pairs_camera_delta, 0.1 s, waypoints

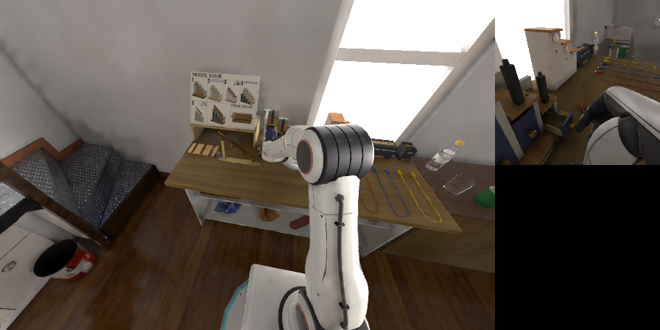R 250 -28 952, 4 19 98, 100 3 -5, 36, tips 22 27 176, 21 107 178, 9 62 104, -14 57 92, -31 56 82. Base. Camera 718, 0 -70 -71

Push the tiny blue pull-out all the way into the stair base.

position x=+5 y=-21 z=+21 rotation rx=-0.1 ry=-0.2 rz=+0.1 grip=+1 thumb thumb_x=+0 thumb_y=+0 thumb_z=+0 index index_x=+0 index_y=+0 index_z=+0 middle middle_x=+0 middle_y=+0 middle_z=+2 ring ring_x=+0 ring_y=+0 ring_z=+1 little little_x=+1 little_y=-1 little_z=+2 | base forward=+0 left=+0 turn_left=+0.0
